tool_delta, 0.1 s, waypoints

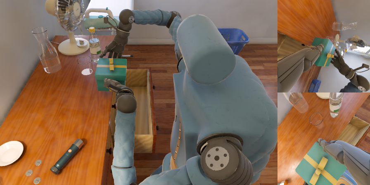R -135 576 822, -20 54 -82, -23 79 58, 16, tips 71 88 86, 30 116 116, 6 124 123, -19 118 118. L -71 536 701, 21 -26 94, 52 -78 -34, 28, tips 58 -103 74, 33 -143 96, 6 -153 102, -22 -146 95. Camera 1184, 0 69 73, 100 0 0

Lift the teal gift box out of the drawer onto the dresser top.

R572509546504499498496t500500501i500500500m500493504r500494503 L560457461499503502498t501500500i500499499m500504505r500501501
